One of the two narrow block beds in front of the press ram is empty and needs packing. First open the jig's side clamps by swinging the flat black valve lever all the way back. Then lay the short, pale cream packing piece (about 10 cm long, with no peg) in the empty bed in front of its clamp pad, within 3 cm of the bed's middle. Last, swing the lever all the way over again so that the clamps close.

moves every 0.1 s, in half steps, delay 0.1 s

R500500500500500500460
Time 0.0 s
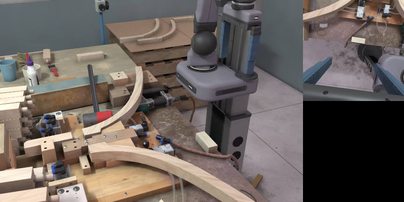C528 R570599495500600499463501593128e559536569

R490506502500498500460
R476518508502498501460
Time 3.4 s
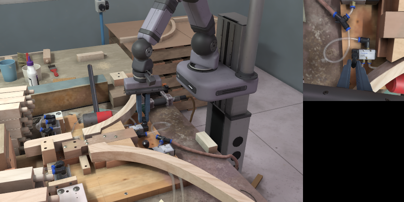C528 R496666518499600500403500475014e534543558

hold
R501500503500506500500
R503500504500512500500
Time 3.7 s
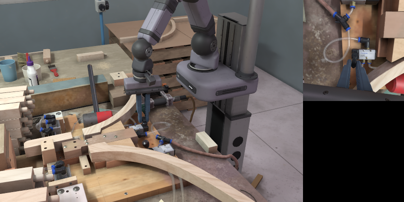C528 R496666518499600500403500475014e534543558

R505500503500526500500
R510500503500540500500
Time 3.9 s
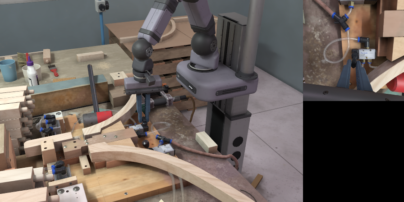C528 R497666518500600500402500480014e534543558

R513500502500550500500
R513500500500556500500
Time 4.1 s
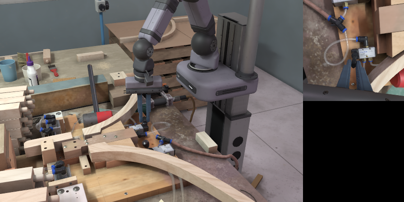C528 R498666518500600500400500494014e535543558

R513500500500556500500
R512500497500556500500
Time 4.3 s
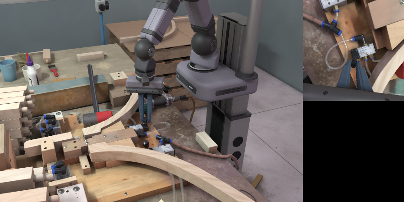C528 R499666518500600500401500515014e536542559

R513500495500556500500
R512500494500556500500
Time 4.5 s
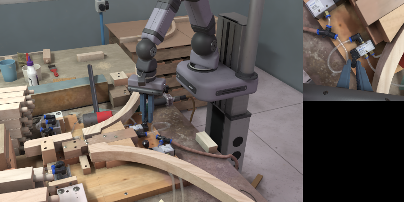C528 R501666518500600500407500536014e536542559

R510500494500554500500
R510500494500552500500
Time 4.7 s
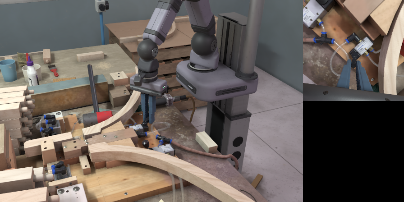C528 R502666517500600500416500555014e537542558

R507500495500542500500
R508500493500530500500
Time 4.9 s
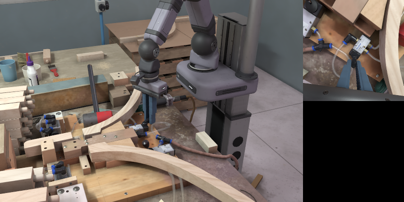C528 R503666516500600500428500570015e537542558

R507500495500518500500
hold
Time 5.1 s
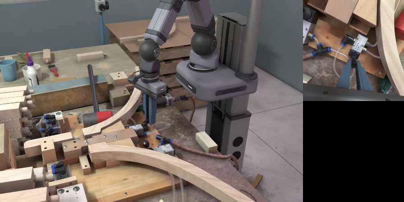C528 R503666516500600500437500577014e537542558

hold
R504498495500504500517
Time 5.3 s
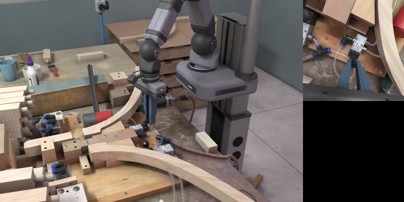C528 R503666516500600500438500579015e537542558

R504494495
R503480499
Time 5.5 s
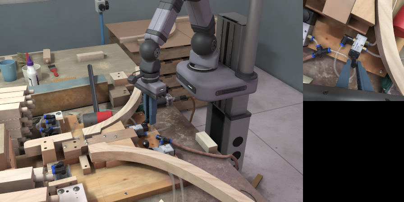C528 R503666516500600500439500579031e537542558

R503464499500500500500
R518448491504488500500
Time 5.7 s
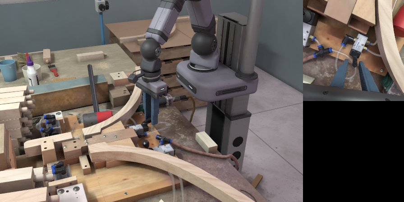C528 R504664515500600500439500579032e538541559

R536446482512474503513
R552468472516460503500
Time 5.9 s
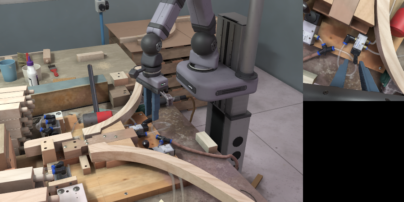C528 R504660515500600500438499579032e541540561

R560494467519452502500
R562508468521450502500
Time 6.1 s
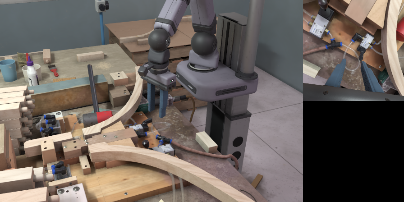C528 R509655513497600505429494570045e544540560

R564512469522450500500
R565512467522450495500
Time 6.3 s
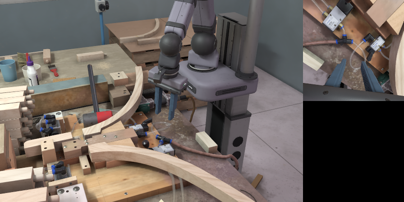C528 R518655508494599514415487551045e546541555

R565512467523452493500
R563512466523452493500
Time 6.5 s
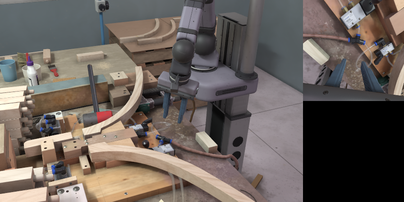C528 R525656505491597522406484532045e547543549

R563510466524452492500
R565510467525452490500
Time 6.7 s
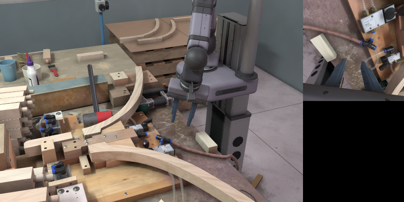C528 R532658501488595529402484512045e550547542

R564512469526454488500
R565512467525456485500
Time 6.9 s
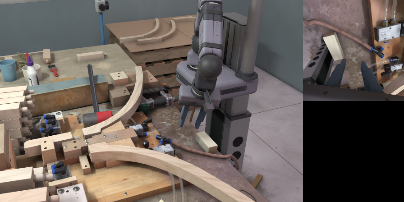C528 R539659498485592536401487493045e553551535

R564510469522462486500
R552508474515476492500
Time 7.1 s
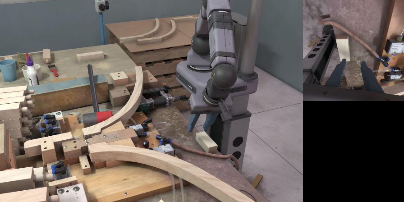C528 R546660494483589542403494475045e557557529

R538508481507488495500
R520504490
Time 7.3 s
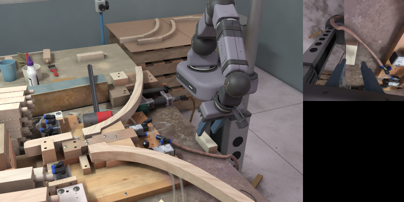C528 R552661491481587546407499464045e560562524

hold
hold
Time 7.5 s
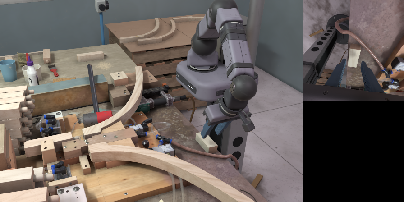C528 R555661490481586547407500462045e562564523

hold
hold
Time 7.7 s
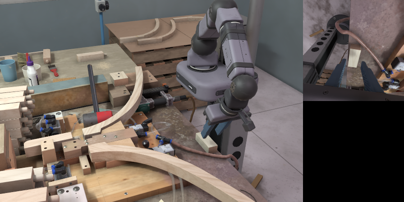C528 R555661490481587546407500463045e562564523

R498518504
R497534505
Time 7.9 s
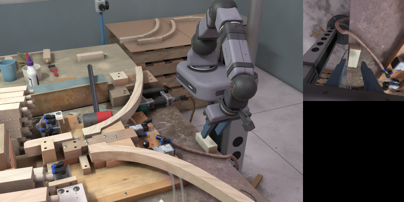C528 R555662490482587546407500463045e562564523

R497542505
R498544504
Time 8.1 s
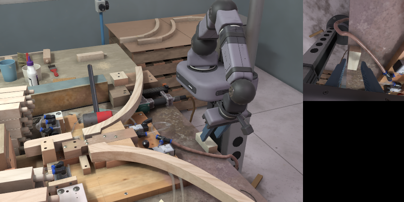C528 R555666490482587546407500463045e562565522

R499538502
R500530500
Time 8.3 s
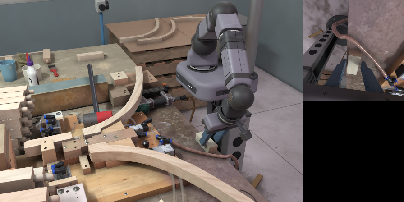C528 R555671491482587547407500463045e562567521

R500522500
R500514500
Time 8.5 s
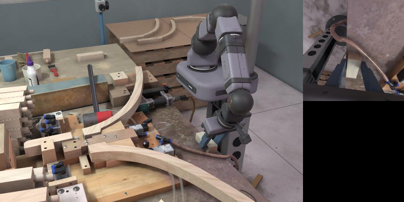C528 R555674491482587547407500463045e562568520

R500508500
hold
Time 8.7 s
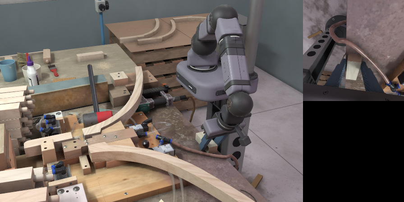C528 R555675491482587547407500463045e562569519

hold
R500498500500498500460
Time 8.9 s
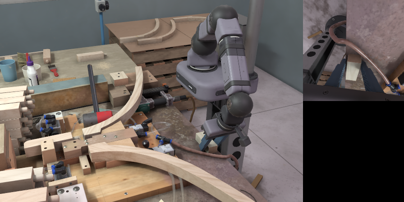C528 R555675491482587546407500463045e562569519

R500498500500498500460
R500500500500500500464
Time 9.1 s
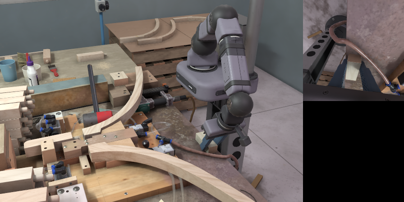C528 R555675491481587546407500462035e562569519

hold
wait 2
R500494500
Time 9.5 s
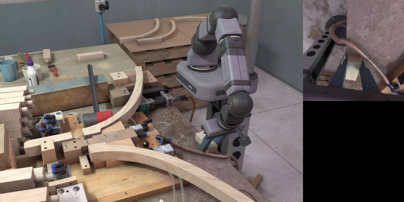C528 R555675491481587546407500462035e562569519

R500486500
R502474501
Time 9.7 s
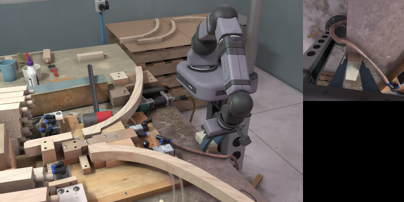C528 R554674491481587546407500462035e562569519

R500462500
R498446499
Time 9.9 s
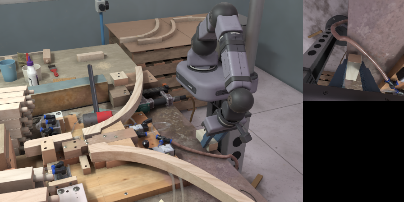C528 R555671491481587546407500462035e562568520

R495432497502498501500
R485418495502490501500
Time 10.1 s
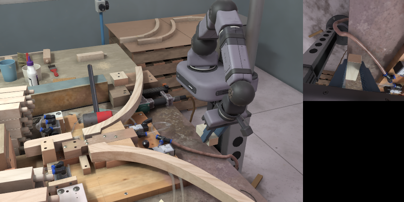C528 R554664491481587546407500462035e561565522

R469412491500482500500
R450424485500474500500
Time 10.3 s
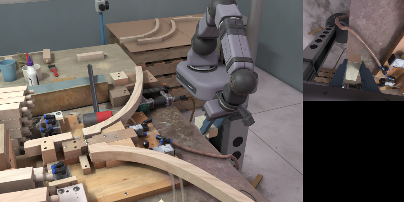C528 R552655490479587545410500457035e561562525

R434444479502468501500
R424466474502464501500
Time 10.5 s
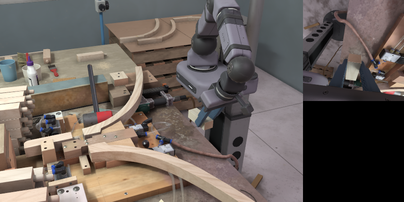C528 R546647488474587542415500448035e560558528

R417482473500462500500
R416494472500462500500
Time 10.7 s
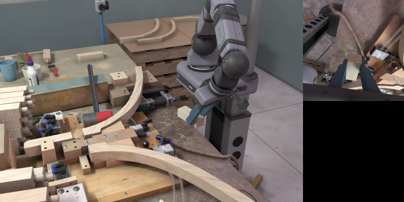C528 R537644485469587539423501436035e558558528

R416502472499464502500
R416504472499464502500
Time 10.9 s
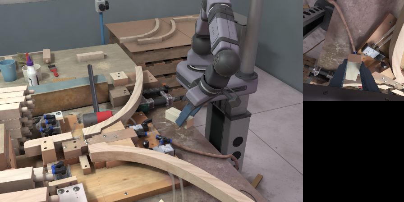C528 R528644482464587534433501426035e556557529

R416504472499464502500
R416504472500462500500
